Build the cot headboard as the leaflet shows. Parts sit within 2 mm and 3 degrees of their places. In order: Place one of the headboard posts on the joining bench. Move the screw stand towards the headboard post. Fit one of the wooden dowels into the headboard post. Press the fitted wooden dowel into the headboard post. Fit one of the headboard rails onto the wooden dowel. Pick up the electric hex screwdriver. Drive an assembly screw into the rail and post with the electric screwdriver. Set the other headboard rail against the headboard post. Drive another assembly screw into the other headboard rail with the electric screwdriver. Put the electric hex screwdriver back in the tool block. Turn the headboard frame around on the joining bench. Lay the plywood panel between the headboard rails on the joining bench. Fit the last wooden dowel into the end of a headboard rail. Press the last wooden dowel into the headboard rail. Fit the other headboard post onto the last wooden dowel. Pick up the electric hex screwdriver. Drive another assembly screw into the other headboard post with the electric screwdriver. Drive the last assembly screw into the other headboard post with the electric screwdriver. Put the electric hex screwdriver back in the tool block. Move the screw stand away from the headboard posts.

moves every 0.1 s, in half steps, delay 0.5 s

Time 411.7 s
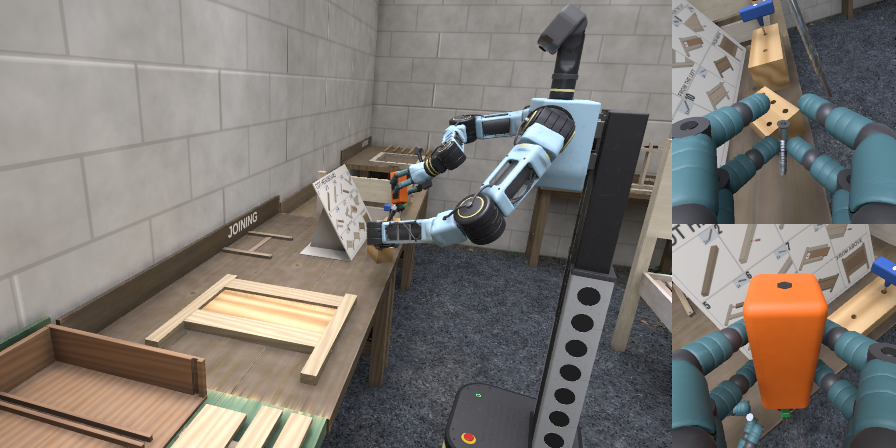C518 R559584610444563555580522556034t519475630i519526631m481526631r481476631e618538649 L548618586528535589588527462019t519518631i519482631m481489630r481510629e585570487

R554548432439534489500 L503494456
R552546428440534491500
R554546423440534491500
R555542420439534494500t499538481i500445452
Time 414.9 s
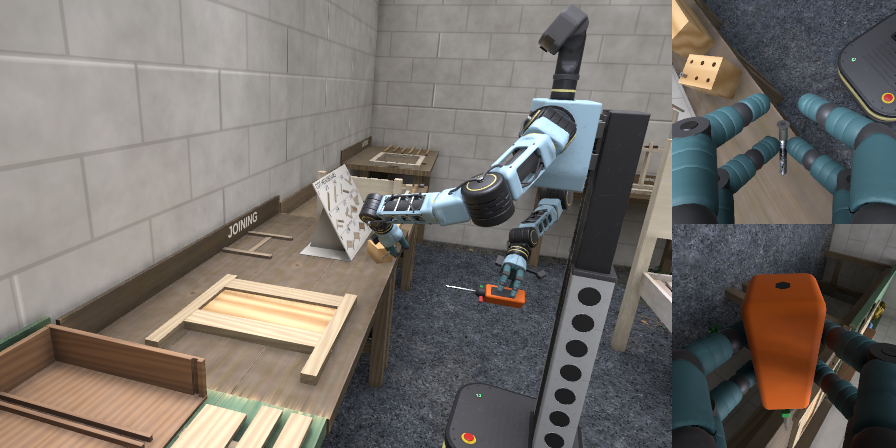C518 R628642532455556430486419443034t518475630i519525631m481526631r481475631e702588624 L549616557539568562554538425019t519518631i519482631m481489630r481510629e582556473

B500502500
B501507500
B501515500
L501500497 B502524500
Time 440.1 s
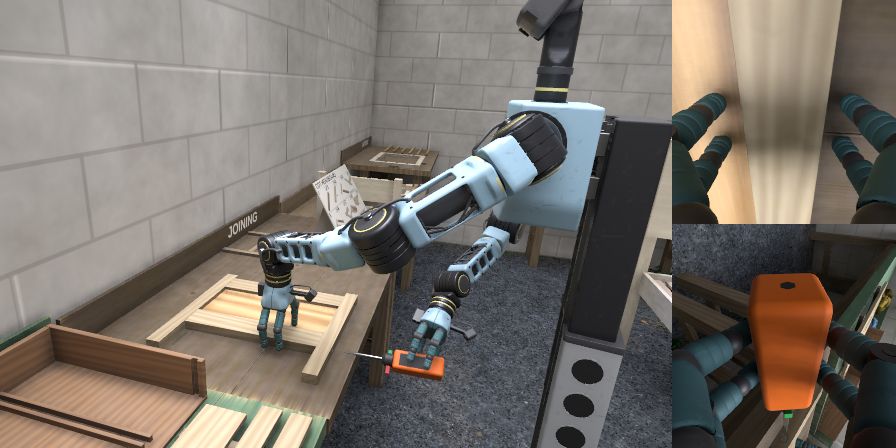C518 R550646454455556430484418445034t518477629i519527631m481527631r481477629e626592545 L472642479502600506472507404080t519548631i519451631m481451631r481547631e521563424

hold
hold
hold
R527472500497502499500 L508488530513482489500t500494500i500506500m500507500r500494500
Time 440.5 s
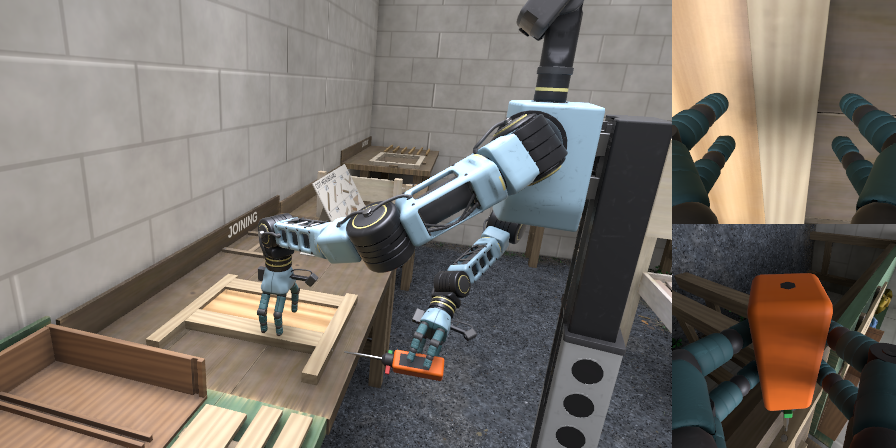C518 R550646454455556430484418445034t518477629i519527631m481527631r481477629e626592545 L472633479502600507472507404079t519548631i519452631m481452631r481547631e520561420

R545446505493506495500 L510478557525466479500t500488500i500513500m500513500r500488500
R534422533487514486500 L513468578537454471500e498502528
R506412566480524481500 L515466586541448469500t500488500i500512500m500512500r500488500
R479408590474530475500e540484550 L513466587542446468500t500488500i500512500m500512500r500488500
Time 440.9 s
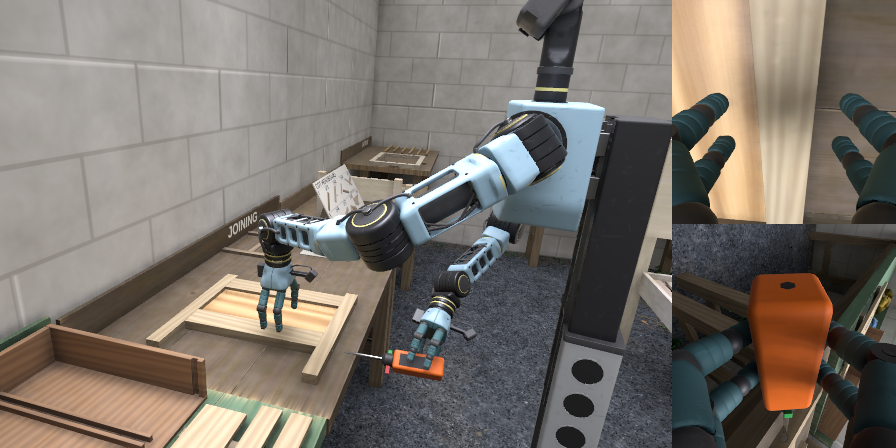C518 R550646454455556430484418445034t518477629i519527631m481527631r481477629e626592545 L472631479502600507472507404079t519548631i519452631m481452631r481547631e520560419

R465408602471532472500e528482553 L513466587543446466500t500488500i500512500m500512500r500488500
R459408604468532471500e521482552 L513466587543446466500t500488500i500512500m500512500r500488500
R460408606466532472500e515480553 L515466586543448466500t500495500i500506500m500505500r500494500
R459410607466532472500e510478553 L517466585543448466500t500488496i500518494m500518494r500481494
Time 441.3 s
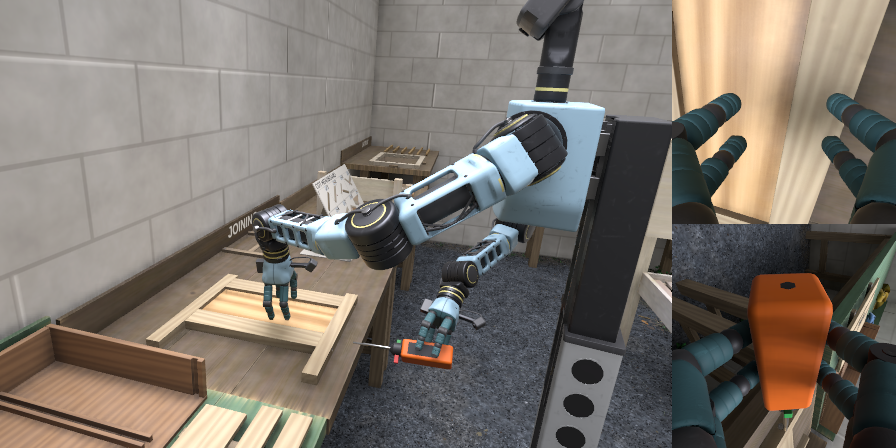C518 R555638456455555430478417449034t518477629i519527631m481527631r481477629e633592546 L473628488511597521491522403058t519537631i519463631m481463631r481538631e520560422

R458414610465532473500 L518466587544446467500t500496500i500504500m500504500r500495500
R457418612464532471500 L518466587543446466500t500488496i500517494m500517494r500483494
R456422615462532472500 L516468583541448469500t500476488i500533480m500533480r500467480
R455426618460532473500 L513476558529462477500t500494498i500510497m500510497r500490497
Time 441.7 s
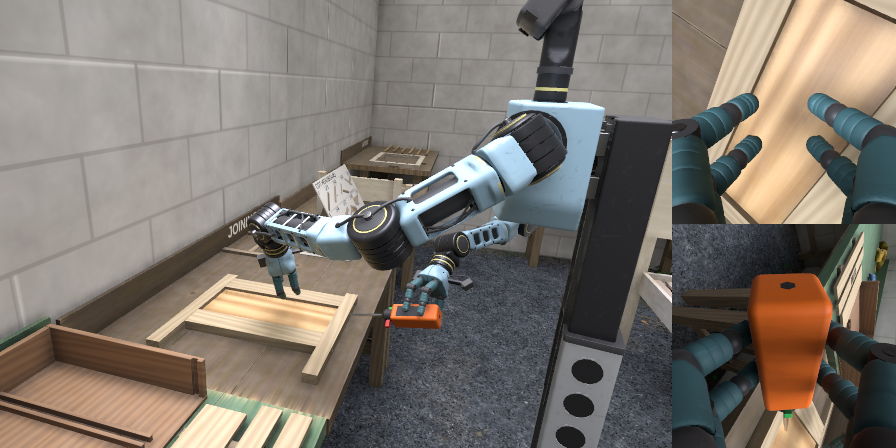C518 R549623472451551430457415469034t518477629i519527631m481527631r481477629e638589554 L475623503518586547526542413031t519523631i519476631m481476631r481525631e521562425

R453430618460532473500 L507486532t500510504i500488505m500488505r500512505
R451434619458532474500 L503492512509492496500
R451438619456532474500 L504498503i500488505
R452442621455536475500
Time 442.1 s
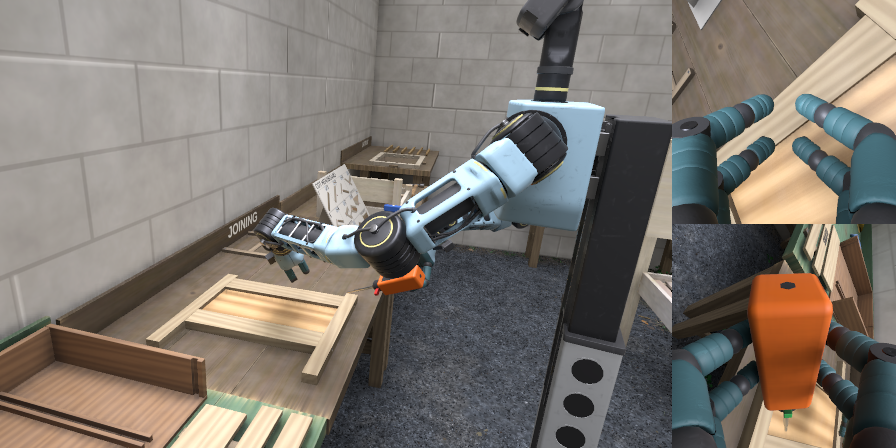C518 R542610490447546429440421494034t518477629i519527631m481527631r481477629e640585563 L477617518515569571557552437009t519513629i519488628m481488628r481512628e524567427

R455444622456538477500 Lm500498501
R457446621456540477500
R456450619456544479500
R455452618456546479500
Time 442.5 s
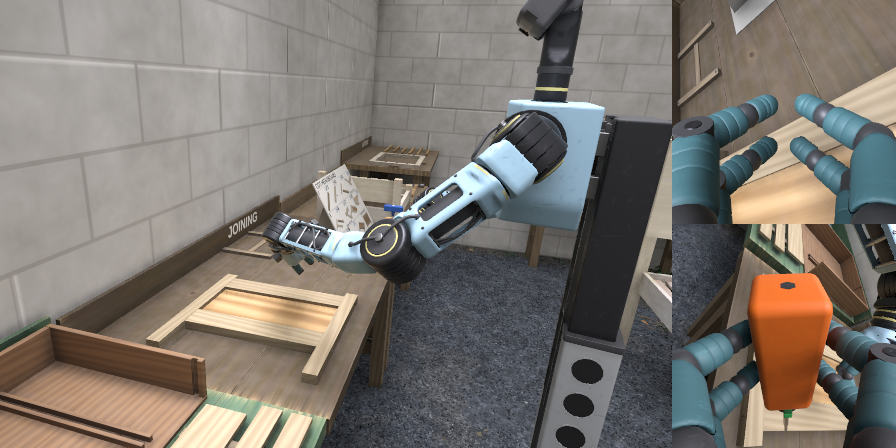C518 R535599509441539429429433522034t518477629i519527631m481527631r481477629e640581571 L478615524511561579569553450015t519516630i519486629m481485630r481515630e527570428

R457454617457548481500
R457456617459548480500
R458456614460550482500
R457458612460550482500
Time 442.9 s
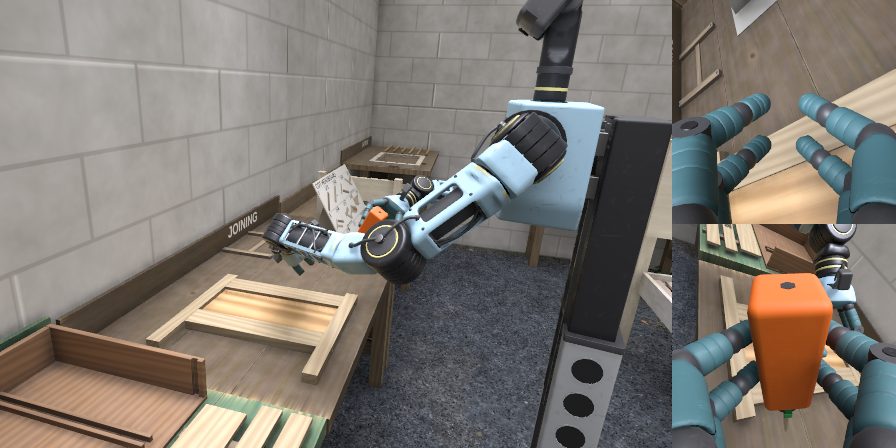C518 R526589532430530435430456555034t518477629i519527631m481527631r481477629e640578575 L478615524511560579569553450020t519518631i519482631m481482631r481518631e527571428

R460458606461548483500
R472470576472536489500
R485480543
hold
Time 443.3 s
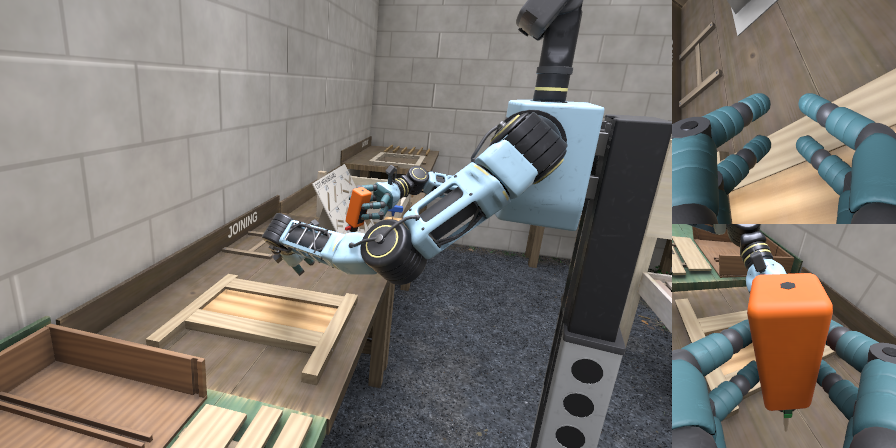C518 R518582551418525449444480580034t518477629i519527631m481528631r481477629e640576578 L478615524511560579569553450020t519518631i519482631m481482631r481518631e527571428

hold
hold
R504498498500500500500
hold
